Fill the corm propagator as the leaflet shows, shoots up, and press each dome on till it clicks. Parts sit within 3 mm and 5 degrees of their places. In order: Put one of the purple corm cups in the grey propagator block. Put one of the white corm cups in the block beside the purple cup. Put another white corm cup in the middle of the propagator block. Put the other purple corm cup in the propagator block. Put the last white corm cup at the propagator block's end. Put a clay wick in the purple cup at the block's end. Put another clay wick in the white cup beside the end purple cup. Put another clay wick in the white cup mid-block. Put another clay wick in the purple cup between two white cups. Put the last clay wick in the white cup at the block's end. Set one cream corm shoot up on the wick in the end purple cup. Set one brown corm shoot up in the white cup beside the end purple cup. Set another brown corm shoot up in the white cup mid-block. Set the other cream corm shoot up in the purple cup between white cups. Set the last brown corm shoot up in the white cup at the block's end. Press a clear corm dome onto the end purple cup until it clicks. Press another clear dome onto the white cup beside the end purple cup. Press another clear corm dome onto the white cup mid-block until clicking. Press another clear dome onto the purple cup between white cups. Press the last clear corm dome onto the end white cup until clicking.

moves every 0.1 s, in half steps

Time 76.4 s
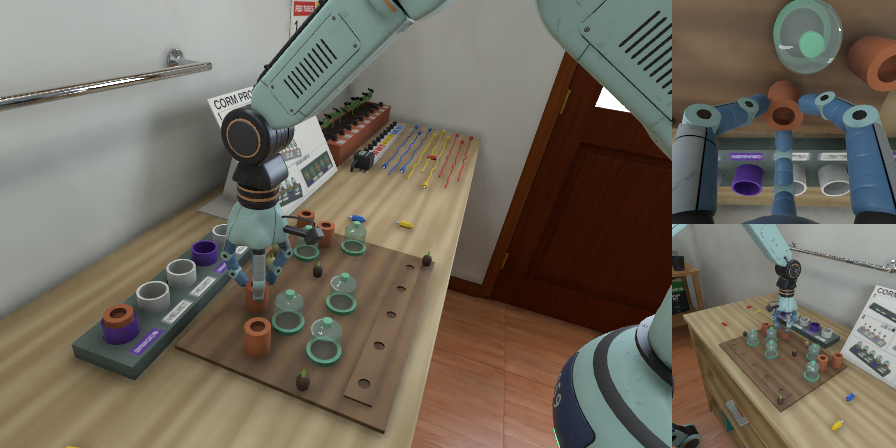C530 R481607382500600500425500434032t500476646i521512646m480512647e539486357

R500450500
R498430500
R486428498t500507498i492495497m510494496
R463438492t500508497i491495496m511493495
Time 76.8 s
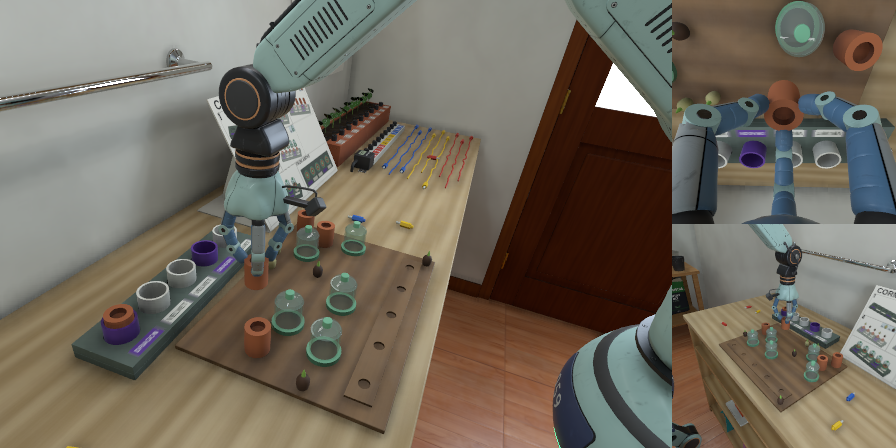C530 R480594382499600500425500434032t500476646i521512646m480512647e544479355

R435458486t500509497i490494496m512493495
R412476481
R398488479
R394498478
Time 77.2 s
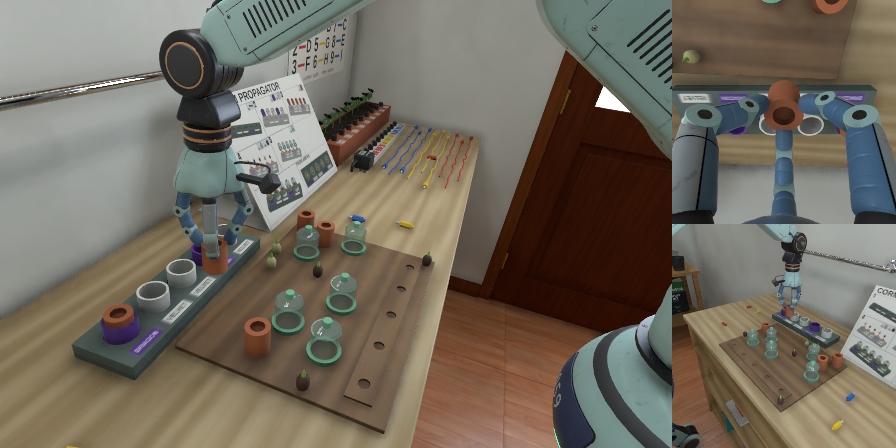C530 R465587379500600500425500434031t500476646i521512646m480512647e536488353

R400506481
R414510483
R437514486
R463520492
